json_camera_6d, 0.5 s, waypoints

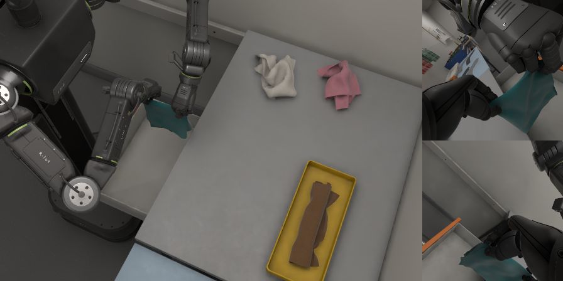R -197 -129 1391, 1 47 88, 42 -80 43, 0, tips 11 30 105, 21 42 106, 5 43 106, -8 36 47, -18 35 43. L -92 -87 1369, 1 47 88, 41 -81 43, 0, tips 13 -30 105, 19 -43 106, 6 -43 106, -9 -36 47, -18 -35 43. Base. Camera 2172, -1 -47 -88
{"right": {"position": [-0.197, -0.129, 1.391], "rotation": [-0.908, -0.367, 0.202, 0.419, -0.802, 0.425], "gripper": 0.000, "thumb": [0.011, 0.030, 0.105], "index": [0.021, 0.042, 0.106], "middle": [0.005, 0.043, 0.106], "ring": [-0.008, 0.036, 0.047], "little": [-0.018, 0.035, 0.043]}, "left": {"position": [-0.092, -0.087, 1.369], "rotation": [-0.913, -0.353, 0.203, 0.407, -0.807, 0.428], "gripper": 0.000, "thumb": [0.013, -0.030, 0.105], "index": [0.019, -0.043, 0.106], "middle": [0.006, -0.043, 0.106], "ring": [-0.009, -0.036, 0.047], "little": [-0.018, -0.035, 0.043]}, "base": [0.000, 0.000, 0.000]}

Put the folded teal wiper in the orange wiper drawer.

{"right": {"position": [-0.217, -0.145, 1.515], "rotation": [-0.909, -0.367, 0.200, 0.418, -0.804, 0.423], "gripper": 0.000, "thumb": [0.014, 0.044, 0.100], "index": [0.018, 0.036, 0.103], "middle": [0.004, 0.036, 0.102], "ring": [-0.008, 0.035, 0.048], "little": [-0.018, 0.035, 0.043]}, "left": {"position": [-0.111, -0.103, 1.494], "rotation": [-0.913, -0.357, 0.198, 0.408, -0.807, 0.426], "gripper": 0.000, "thumb": [0.014, -0.043, 0.100], "index": [0.018, -0.036, 0.103], "middle": [0.005, -0.036, 0.102], "ring": [-0.009, -0.036, 0.047], "little": [-0.018, -0.034, 0.043]}, "base": [0.000, 0.000, 0.000]}
